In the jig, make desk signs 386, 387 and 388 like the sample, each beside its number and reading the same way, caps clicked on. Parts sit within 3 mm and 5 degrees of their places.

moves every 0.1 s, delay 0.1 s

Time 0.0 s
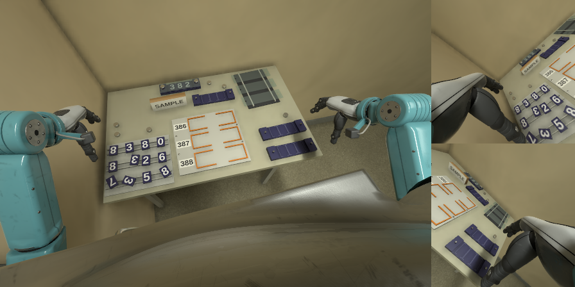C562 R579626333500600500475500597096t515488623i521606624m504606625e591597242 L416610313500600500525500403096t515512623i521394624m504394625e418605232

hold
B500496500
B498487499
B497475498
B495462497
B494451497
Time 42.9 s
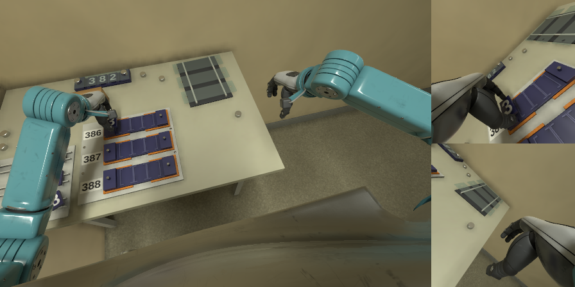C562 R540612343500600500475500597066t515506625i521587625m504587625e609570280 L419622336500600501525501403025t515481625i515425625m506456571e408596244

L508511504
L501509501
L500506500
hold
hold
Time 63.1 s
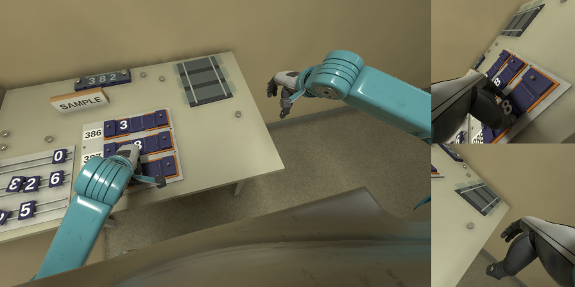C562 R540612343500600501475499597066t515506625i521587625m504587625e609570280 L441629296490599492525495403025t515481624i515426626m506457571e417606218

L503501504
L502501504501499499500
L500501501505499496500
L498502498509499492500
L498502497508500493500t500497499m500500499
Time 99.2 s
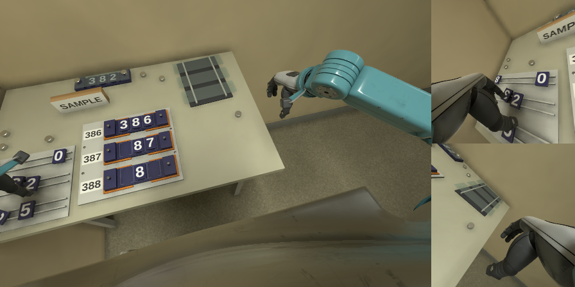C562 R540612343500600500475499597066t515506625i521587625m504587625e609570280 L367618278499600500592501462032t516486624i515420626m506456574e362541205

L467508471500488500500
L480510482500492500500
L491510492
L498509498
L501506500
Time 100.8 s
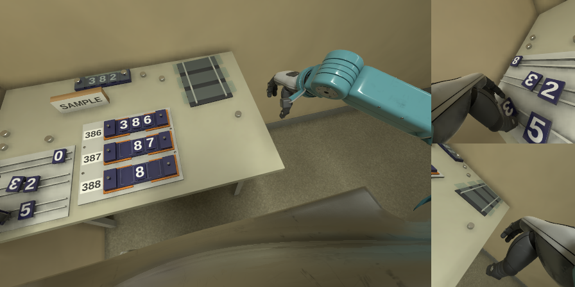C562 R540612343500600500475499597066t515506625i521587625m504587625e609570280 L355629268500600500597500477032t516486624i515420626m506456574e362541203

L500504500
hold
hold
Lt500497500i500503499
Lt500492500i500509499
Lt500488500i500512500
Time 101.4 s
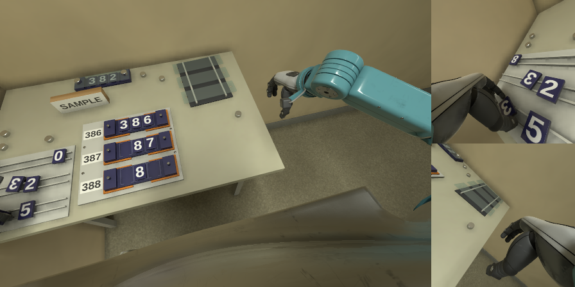C562 R540612343500600500475499597066t515506625i521587625m504587625e609570280 L355630268500600500597500477029t516484624i515424625m506456574e362541204

Lt500489500i500511500
Lt500499500i500501500
Lm500500498
hold
L500500500m500500497
L500497500t500496499i500504499
L500490500
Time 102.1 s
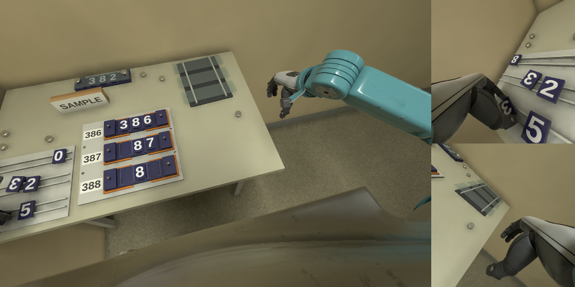C562 R540612343500600500475500597066t515506625i521587625m504587625e609570280 L355630268500600500597500477026t515482624i515426625m507456571e362541204

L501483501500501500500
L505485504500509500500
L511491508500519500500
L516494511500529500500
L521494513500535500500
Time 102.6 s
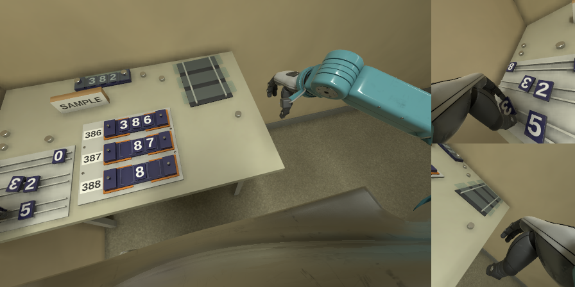C562 R540612343500600500475500597066t515506625i521587625m504587625e609570280 L359624271500600500589500454025t515482624i515426625m507456571e362535201

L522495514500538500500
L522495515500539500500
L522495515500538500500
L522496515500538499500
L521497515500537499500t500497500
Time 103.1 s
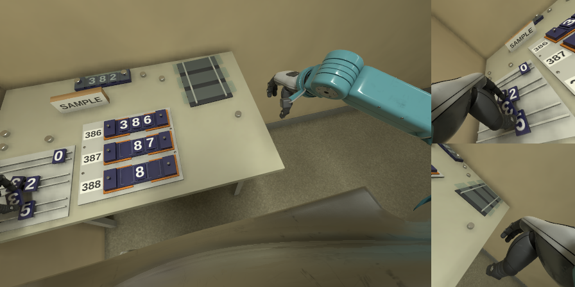C562 R540612343500600500475499597066t515506625i521587625m504587625e609570280 L371621279500600500538500407022t515479624i515429625m507456571e363530200

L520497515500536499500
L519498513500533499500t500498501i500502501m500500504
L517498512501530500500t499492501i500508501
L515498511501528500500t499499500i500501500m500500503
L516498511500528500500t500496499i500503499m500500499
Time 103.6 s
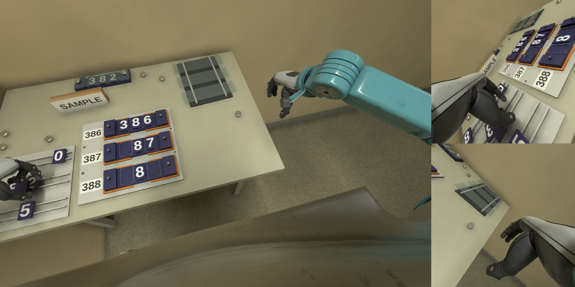C562 R540612343500600500475499597066t515506625i521587625m504587625e609570280 L381620285500600500480500402014t515474625i515434626m507456574e362534202

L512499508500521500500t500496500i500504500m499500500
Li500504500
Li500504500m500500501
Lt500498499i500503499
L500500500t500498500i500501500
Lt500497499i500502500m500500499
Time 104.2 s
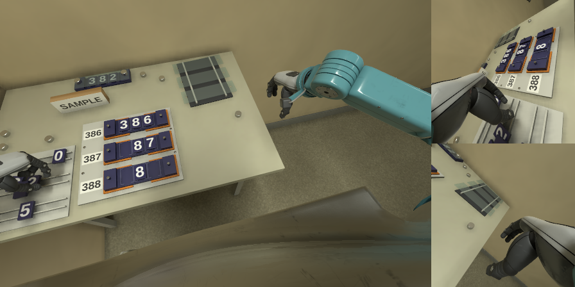C562 R540612343500600500475499597066t515506625i521587625m504587625e609570280 L384620287500600500463500407006t515468624i515438625m506456574e362538203

Li500501500m500500498
Lt500499500i500499500m499500500
Lt500501500i500499500m500500501
L496498501500499501500t500507500i500493500
L488494502500496501500t500512500i500488500
L477491504501492502500t500516500i500484500
L465491506501488504500t500513500i500487500
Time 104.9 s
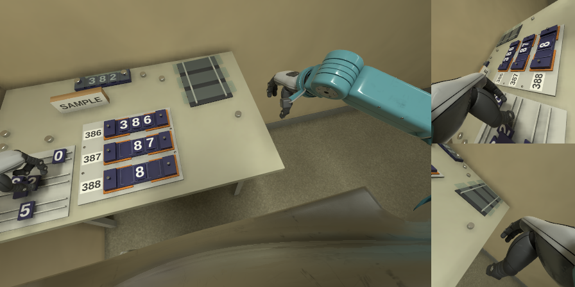C562 R540612343500600500475499597066t515506625i521587625m504587625e609570280 L379617288498600500468500405021t515478624i516427625m506456574e362536203

L457493508500486505500
L454496509500485506500
L454498509500484506500
L454500509500484506500
L454502509499484506500
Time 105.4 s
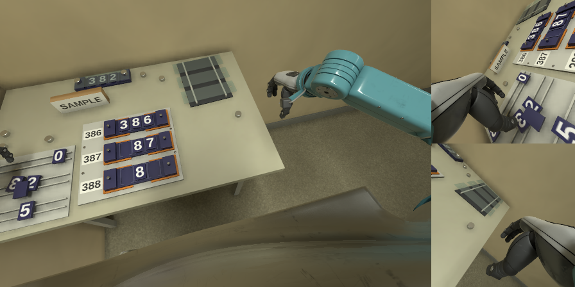C562 R540612343500600500475499597066t515506625i521587625m504587625e609570280 L355615293489599499496498400033t515486624i516420625m506456574e362538204

L455504509499484506500
L459507508499486505500
L468509506499490504500
L480510504499493503500
L492510502
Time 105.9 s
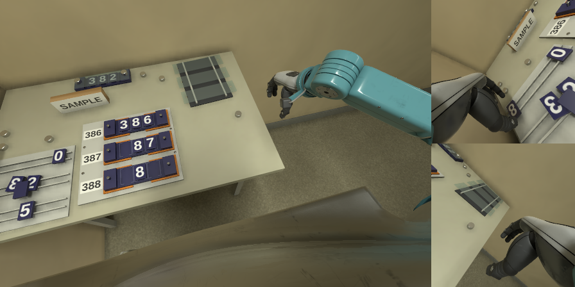C562 R540612343500600500475500597066t515506625i521587625m504587625e609570280 L336619296483598493518497402033t515486624i516420625m506456574e363549209

L498509501
L500506500
L500504500
hold
hold
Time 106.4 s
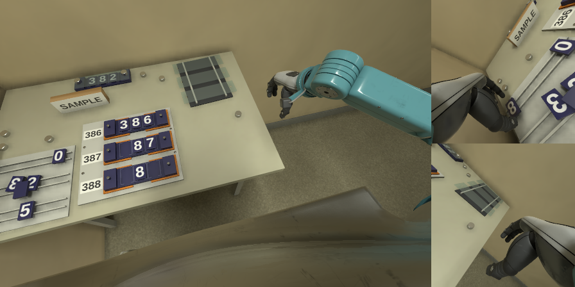C562 R540612343500600500475499597066t515506625i521587625m504587625e609570280 L335622297482598493519497402033t515486624i516420625m506456574e363551210

hold
L501490494
L503481488
L504476484
L503476484
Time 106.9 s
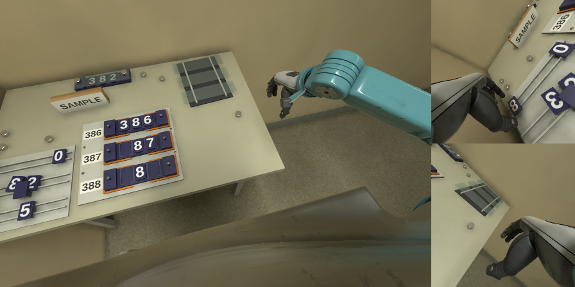C562 R540612343500600500475499597066t515506625i521587625m504587625e609570280 L336615292482598493519497402033t515486624i516420625m506456574e362542206

L502482489
L501490494
hold
hold
hold
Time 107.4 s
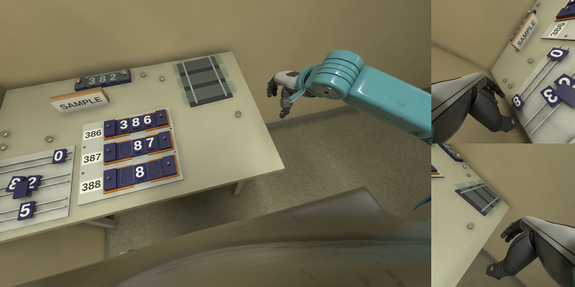C562 R540612343500600500475500597066t515506625i521587625m504587625e609570280 L337610289482598493519497402033t515486624i516420625m506456574e362535203

L498503504501501500500
L496507509502501500500
L492516516502502500500
L490523520502503500500
L491524518502502500500
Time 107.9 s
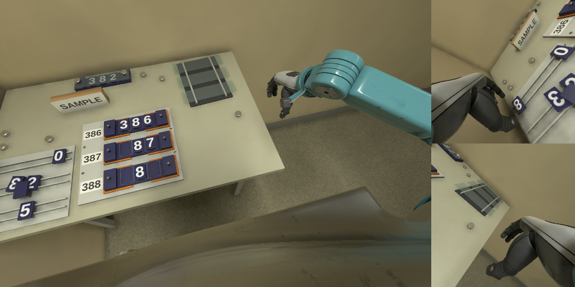C562 R540612343500600500475500597066t515506625i521587625m504587625e609570280 L334616295483598496516499401033t515486624i516420625m506456574e363546207

L494519513502502500500
L497514506
L499511502
L500508500
L500504500
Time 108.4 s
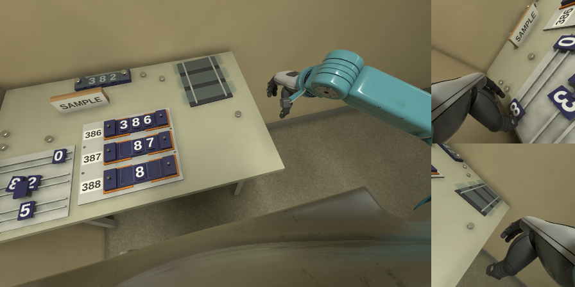C562 R540612343500600500475499597066t515506625i521587625m504587625e609570280 L333624299483598498514501401033t515486624i516420625m506456574e364554211

hold
hold
L511495496499499505500t500503500i500498500
L525490491498498511500
L538490487497497516500
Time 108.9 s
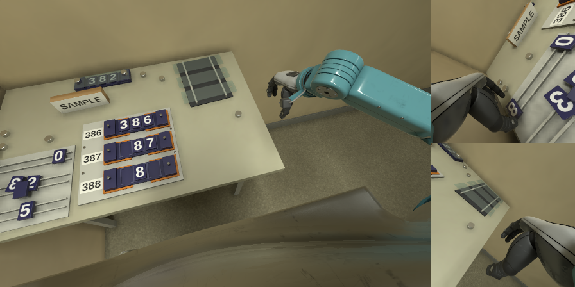C562 R540612343500600500475500597066t515506625i521587625m504587625e609570280 L337622297475597497515500401035t515488624i516419625m506456574e364550208

L545492486496496519500
L549494486496496522500
L555497484495496525500
L555500483494495524500
L544503486495496520500
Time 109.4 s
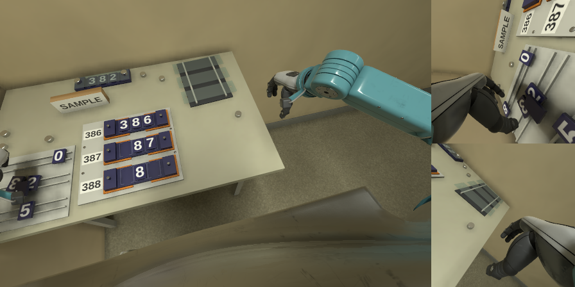C562 R540612343500600500475500597066t515506625i521587625m504587625e609570280 L362619288440579487522500402036t515489624i516418625m506456574e366559207

L529507491496497513500
L514510496498498506500
L504510499499499502500
L500507500
L500504500
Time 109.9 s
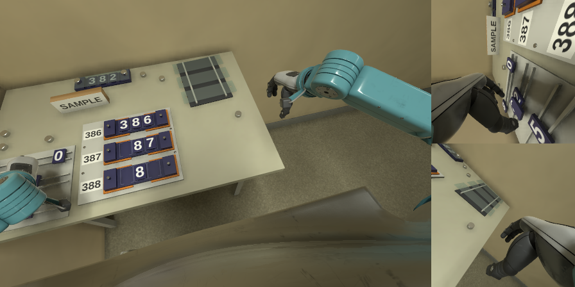C562 R540612343500600500475499597066t515506625i521587625m504587625e609570280 L369623285431571482525500403036t515489624i516418625m506456574e371570210

L500502500
hold
hold
L499503501500497500500
L498506502500495500500
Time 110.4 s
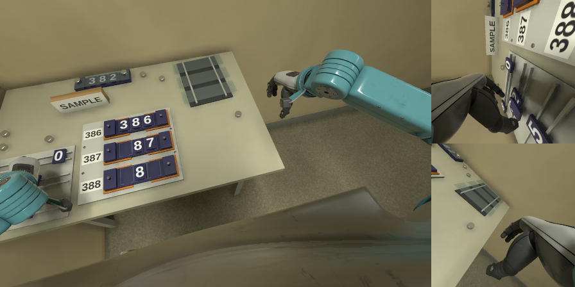C562 R540612343500600500475499597066t515506625i521587625m504587625e609570280 L369624285432571481527500404036t515489624i516418625m506456574e372571210

L495508501
L493508499500499500500
L492508497e497495499
L492507498
L494506499
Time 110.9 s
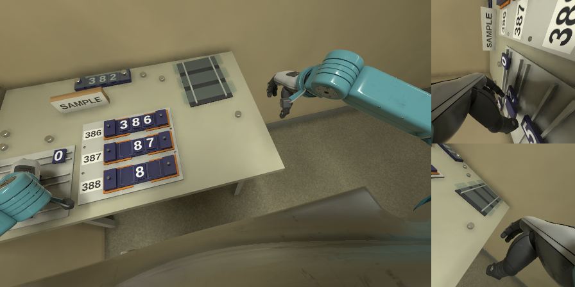C562 R540612343500600500475500597066t515506625i521587625m504587625e609570280 L366628285432571479530500404036t515489624i516418625m506456574e372571210

L497504499
L498502499
hold
hold
hold
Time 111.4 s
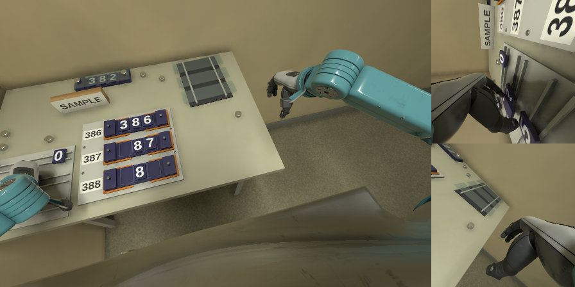C562 R540612343500600500475499597066t515506625i521587625m504587625e609570280 L365629285432571479529500404036t515489624i516418625m506456574e372571210

Lt500500501
Lt500493500i499506500
Lt500488500i499511500
Li500512500
Lt500498500i500504500
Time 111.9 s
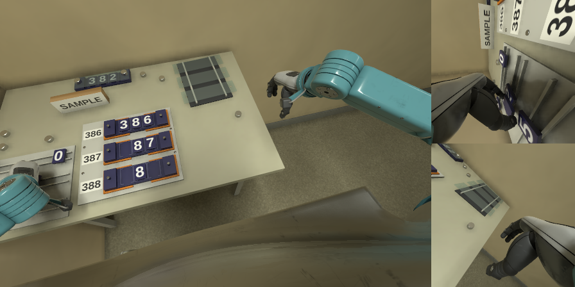C562 R540612343500600500475499597066t515506625i521587625m504587625e609570280 L365629285432571479529500404025t515481624i515425625m506456574e372571210

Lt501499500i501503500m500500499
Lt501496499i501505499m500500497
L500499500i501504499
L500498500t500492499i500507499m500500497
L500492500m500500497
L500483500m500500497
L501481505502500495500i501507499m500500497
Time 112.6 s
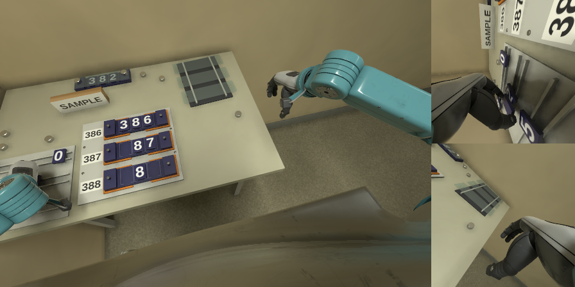C562 R540612343500600500475500597066t515506625i521587625m504587625e609570280 L365626285432571479529500404024t515481624i515426625m507456570e371569210

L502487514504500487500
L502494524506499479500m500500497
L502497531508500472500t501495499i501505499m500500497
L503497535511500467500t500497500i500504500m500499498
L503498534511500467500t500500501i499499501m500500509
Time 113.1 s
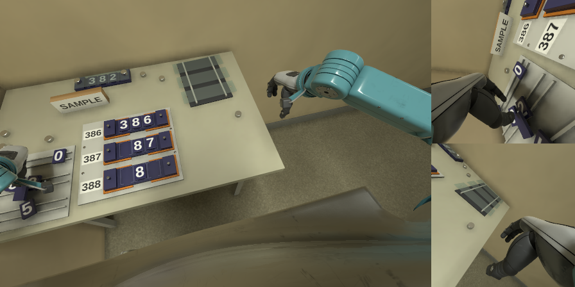C562 R540612343500600500475500597066t515506625i521587625m504587625e609570280 L367622296460591487529499404014t515474623i516434624m507456565e368564211

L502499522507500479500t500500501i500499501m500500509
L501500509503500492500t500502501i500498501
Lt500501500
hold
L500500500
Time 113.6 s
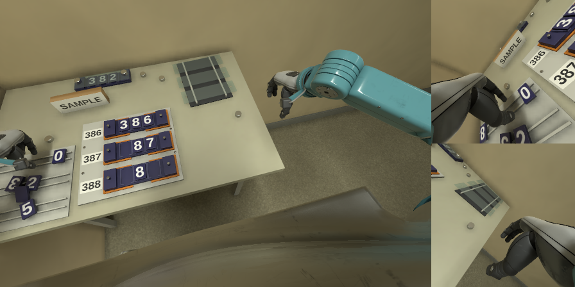C562 R540612343500600500475499597066t515506625i521587625m504587625e609570280 L369622304484599495530500405015t515475624i516432626m507456574e368564212

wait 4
L500500500500501500500i500499500
L499499498500507498500t500506500i500494500
L498497495501514496500t500509500i500491500
L497496492501522493500
L497496490500528491500
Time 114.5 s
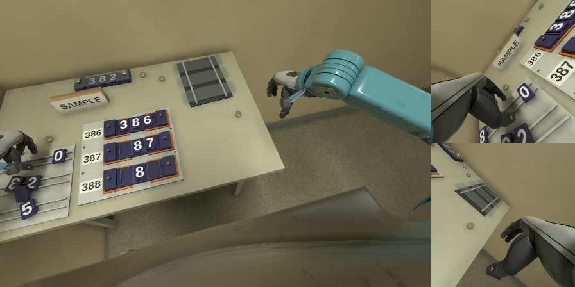C562 R540612343500600500475499597066t515506625i521587625m504587625e609570280 L369621303488599497516499401025t515481624i516425626m507456574e365556209

L496496490499530490500
L494496491499529491500
L494497492499529491500
L496497492497532490500
L497497492496535490500
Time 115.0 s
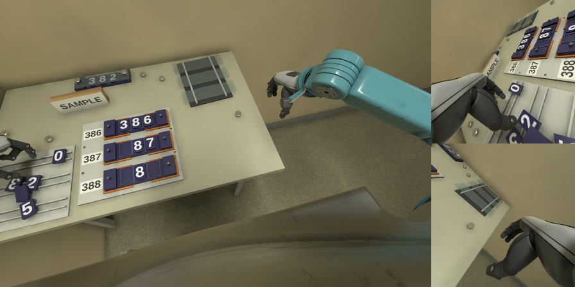C562 R540612343500600500475499597066t515506625i521587625m504587625e609570280 L367620298503600497463499407029t515484624i516423626m507456574e364554211

L498497491494537490500
L498498491492537491500
L498499491491537493500
L499500491490537495500
L499500491489537496500
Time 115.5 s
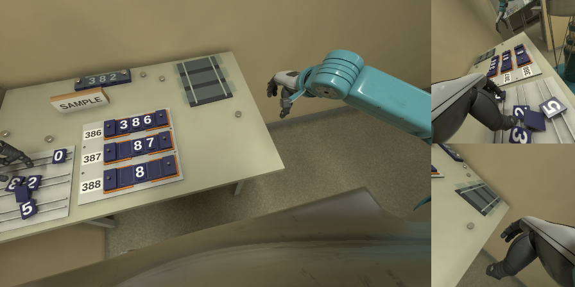C562 R540612343500600500475500597066t515506625i521587625m504587625e609570280 L365619292512597481414501449029t515484624i516423626m507456574e370562234

L499500492489534497500
L499500493491527499500
L500502495493519501500
L500505497496510501500
L500507499
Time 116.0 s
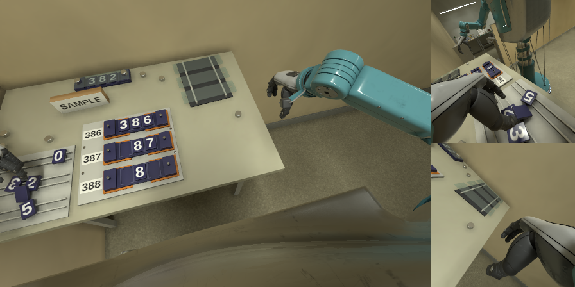C562 R540612343500600501475499597066t515506625i521587625m504587625e609570280 L365619288502593464400500495029t515484624i516423626m507456574e377561252

L499507500
hold
hold
L500501500
hold
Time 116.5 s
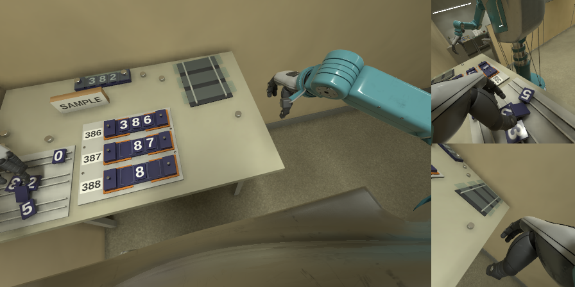C562 R540612343500600500475499597066t515506625i521587625m504587625e609570280 L365621288502593463400500496029t515484624i516423626m507456574e378561254

hold
L499506498
L499511495500499500500
L499513494
L499511495
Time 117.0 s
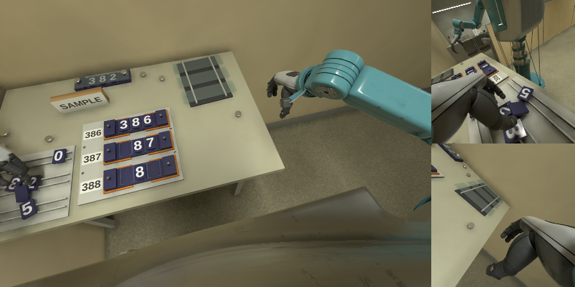C562 R540612343500600500475500597066t515506625i521587625m504587625e609570280 L364625287502593463400500495029t515484624i516423626m507456574e378562254

L500509497
L500506498
L500503499
L500501499
hold
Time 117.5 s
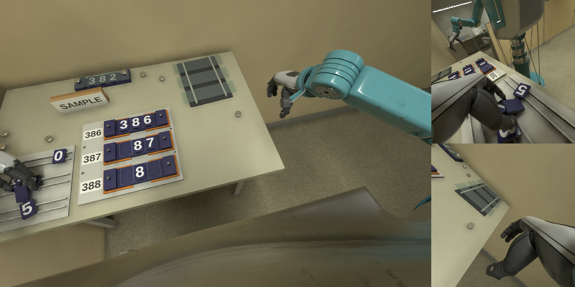C562 R540612343500600500475499597066t515506625i521587625m504587625e609570280 L364628285502593463400500495029t515484624i516423626m507456574e379563254

hold
hold
Lt500494500i500506500
Lt500489500i500511500
Lt500488500i500513500
Lt500489500i500506500
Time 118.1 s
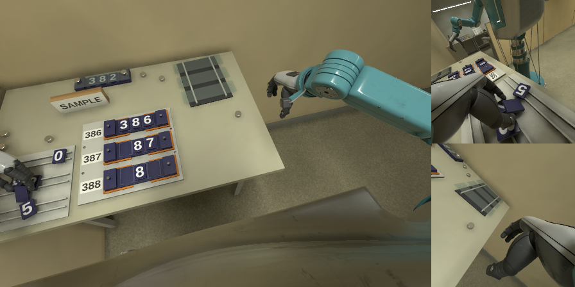C562 R540612343500600500475499597066t515506625i521587625m504587625e609570280 L364628285502593463400500495017t515476624i515431626m507456574e379563253

L500501500t500501500i500503499
Lt500498499i500506498m500500498
Lm500500497
L500500501t500494499i501508499
L500498503i501507499m500500497
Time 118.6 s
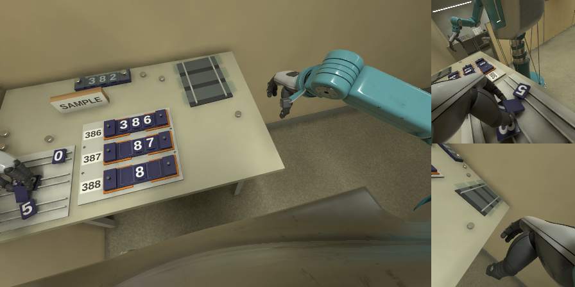C562 R540612343500600500475499597066t515506625i521587625m504587625e609570280 L364628285502593463400500495016t516476624i515433625m507456571e379563254

L500495505t500495499i501506499m500500497
L500489505i500505499m500500497
L500482503
L501481506505498501500
L503486515513496501500
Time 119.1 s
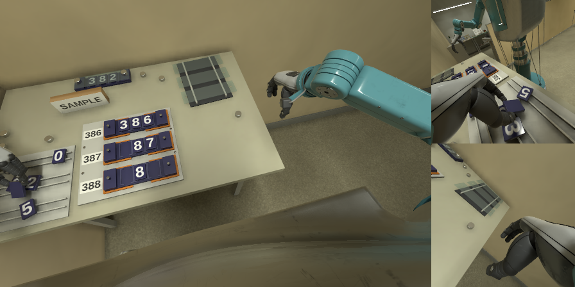C562 R540612343500600500475499597066t515506625i521587625m504587625e609570280 L364622288501594465400499494016t516476624i515433626m507456568e377562251

L505491526522494502500
L507494536529492503500e487503468
L509495541534490504500e488504464
L510497543535490506500t499494499
L510500543535490507500t499493499i501506499
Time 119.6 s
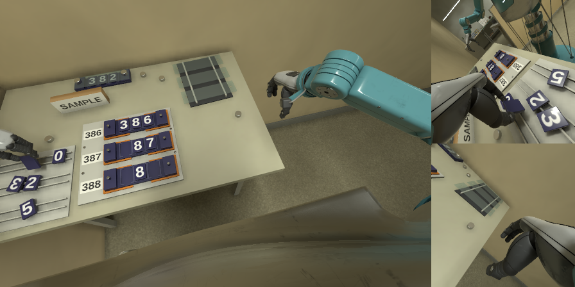C562 R540612343500600501475499597066t515506625i521587625m504587625e609570280 L368619309496599515402499480016t515476624i515433626m507456568e371564235

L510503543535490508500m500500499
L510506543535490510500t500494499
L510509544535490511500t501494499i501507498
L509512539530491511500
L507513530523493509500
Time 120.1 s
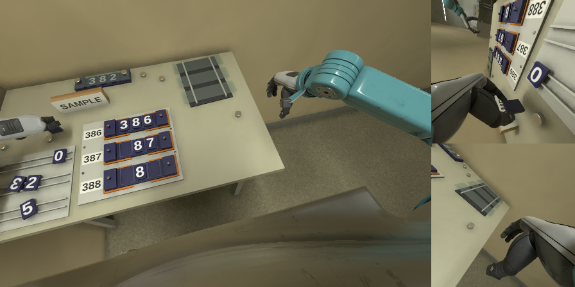C562 R540612343500600500475500597066t515506625i521587625m504587625e609570280 L373621333474571565407500463016t515476624i515433626m507456567e375576226

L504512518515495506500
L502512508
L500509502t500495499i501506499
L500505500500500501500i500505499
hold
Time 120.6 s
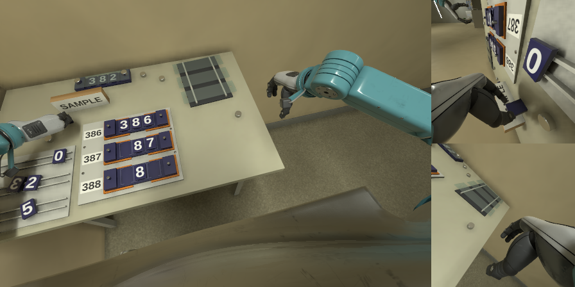C562 R540612343500600500475499597066t515506625i521587625m504587625e609570280 L374625338467561572409500459010t515472624i516438625m507456567e380581226

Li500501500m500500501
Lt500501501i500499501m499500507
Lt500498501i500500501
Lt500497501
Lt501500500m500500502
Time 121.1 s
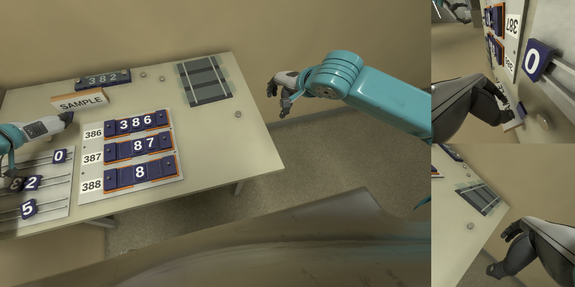C562 R540612343500600500475499597066t515506625i521587625m504587625e609570280 L374625338467561572409500459008t515470624i515437626m506456573e380581226

L499502501500501500500t500504500i500497500
L498504503499503499500t500509500i500491500
L496506506498505499500t500511500i500487500
L495507508498506499500t500509500
L495509509498508499500
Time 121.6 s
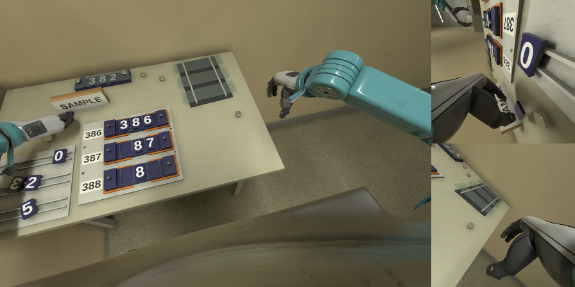C562 R540612343500600500475500597066t515506625i521587625m504587625e609570280 L372628340472563573407500464024t515480625i516426626m506456574e382582232

L495509510498508499500
L494510510497508500500
L494510509497508500500
L494508508497507500500
L496506507498506499500
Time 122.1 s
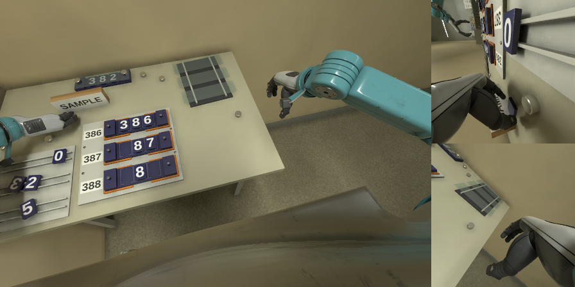C562 R540612343500600500475499597066t515506625i521587625m504587625e609570280 L370633345484566574402500479027t515483624i516424626m506456574e386578248

L498504505498504500500
L499503503499502500500
hold
L500501500
hold
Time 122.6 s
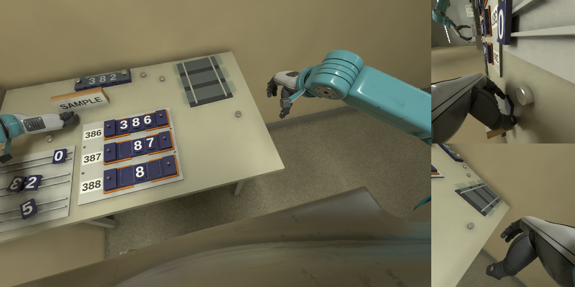C562 R540612343500600500475499597066t515506625i521587625m504587625e609570280 L369634346487567573401500483027t515483624i515424626m506456574e388574255

hold
Lt500493500i499506500
Lt501488500i500512500
L500501500t500487500i500513500
Lt501496499i501504499
Lt501498499i501503499m500500498
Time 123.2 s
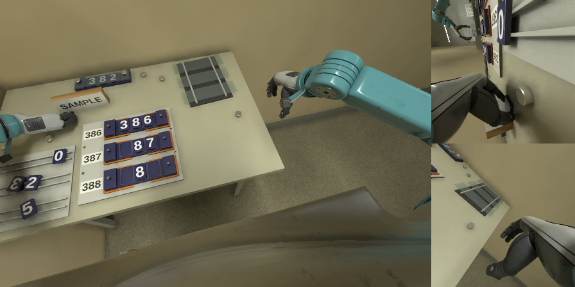C562 R540612343500600500475499597066t515506625i521587625m504587625e609570280 L369634346487567573402500483016t514475625i515432626m506456574e388575255

Lm500500497
hold
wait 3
L500500499
L500498498
L500493496
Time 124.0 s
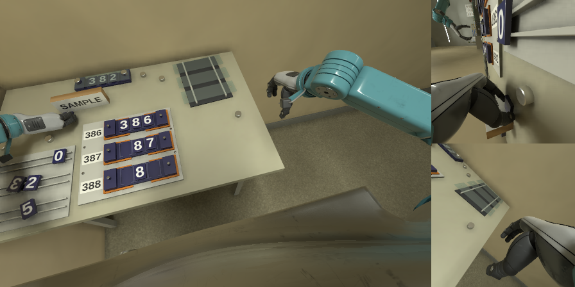C562 R540612343500600500475500597066t515506625i521587625m504587625e609570280 L369634346487567573402500483016t515476624i515432626m506456571e387575254

L501489494499499500500
L503488494495495499500
L505489497491490498500
L508489499485483495500
L510489499480476492500e486489492
